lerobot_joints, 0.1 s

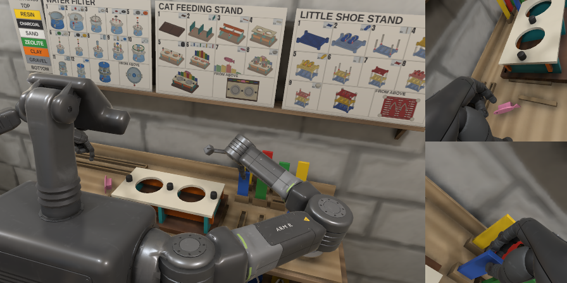R joints 90 49 -77 103 44 -72 55, 614 -232 912, 20 -10 -98, 98 2 20, 7, tips 15 33 125, 24 55 126, 6 56 126, -10 40 66, -22 39 59. L joints 105 78 -85 110 105 -64 -15, 460 314 950, 0 -1 -100, -70 72 -1, 41, tips 15 -8 124, 14 -85 125, 6 -43 74, -10 -40 66, -21 -39 60. Torso joints 201. Base. Camera -284 -342 1510, 86 22 -47, 26 -96 3
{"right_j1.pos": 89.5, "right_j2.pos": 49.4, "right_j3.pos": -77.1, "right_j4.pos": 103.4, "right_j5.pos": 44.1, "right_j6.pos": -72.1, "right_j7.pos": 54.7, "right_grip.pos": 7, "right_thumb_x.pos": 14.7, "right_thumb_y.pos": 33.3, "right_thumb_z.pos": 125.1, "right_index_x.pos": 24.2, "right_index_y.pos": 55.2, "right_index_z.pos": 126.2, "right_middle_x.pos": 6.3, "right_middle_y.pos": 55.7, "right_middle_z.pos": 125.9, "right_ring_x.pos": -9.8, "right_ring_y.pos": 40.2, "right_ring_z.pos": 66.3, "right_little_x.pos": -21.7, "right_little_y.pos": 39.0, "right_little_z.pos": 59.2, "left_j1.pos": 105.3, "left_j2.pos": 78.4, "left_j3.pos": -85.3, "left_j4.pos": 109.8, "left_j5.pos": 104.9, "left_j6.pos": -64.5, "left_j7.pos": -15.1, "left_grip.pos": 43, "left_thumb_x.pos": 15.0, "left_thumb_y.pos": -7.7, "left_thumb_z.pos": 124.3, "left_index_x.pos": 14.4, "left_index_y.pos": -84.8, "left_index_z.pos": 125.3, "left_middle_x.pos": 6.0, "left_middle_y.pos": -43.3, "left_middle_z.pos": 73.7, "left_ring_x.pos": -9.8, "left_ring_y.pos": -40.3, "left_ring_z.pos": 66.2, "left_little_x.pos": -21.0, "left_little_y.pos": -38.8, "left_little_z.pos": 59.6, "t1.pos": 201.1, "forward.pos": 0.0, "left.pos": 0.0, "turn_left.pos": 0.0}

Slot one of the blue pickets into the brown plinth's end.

{"right_j1.pos": 89.5, "right_j2.pos": 49.4, "right_j3.pos": -77.2, "right_j4.pos": 103.4, "right_j5.pos": 44.1, "right_j6.pos": -72.1, "right_j7.pos": 54.6, "right_grip.pos": 0, "right_thumb_x.pos": 15.7, "right_thumb_y.pos": 44.3, "right_thumb_z.pos": 122.1, "right_index_x.pos": 23.2, "right_index_y.pos": 49.2, "right_index_z.pos": 124.2, "right_middle_x.pos": 6.3, "right_middle_y.pos": 53.7, "right_middle_z.pos": 123.9, "right_ring_x.pos": -9.8, "right_ring_y.pos": 40.2, "right_ring_z.pos": 64.3, "right_little_x.pos": -20.7, "right_little_y.pos": 39.0, "right_little_z.pos": 58.2, "left_j1.pos": 105.3, "left_j2.pos": 78.4, "left_j3.pos": -85.3, "left_j4.pos": 109.8, "left_j5.pos": 104.9, "left_j6.pos": -64.5, "left_j7.pos": -15.2, "left_grip.pos": 43, "left_thumb_x.pos": 14.5, "left_thumb_y.pos": -7.3, "left_thumb_z.pos": 124.3, "left_index_x.pos": 14.4, "left_index_y.pos": -85.0, "left_index_z.pos": 125.3, "left_middle_x.pos": 6.0, "left_middle_y.pos": -43.6, "left_middle_z.pos": 73.4, "left_ring_x.pos": -9.9, "left_ring_y.pos": -40.5, "left_ring_z.pos": 65.8, "left_little_x.pos": -20.7, "left_little_y.pos": -38.8, "left_little_z.pos": 59.6, "t1.pos": 201.0, "forward.pos": 0.0, "left.pos": 0.1, "turn_left.pos": 0.0}
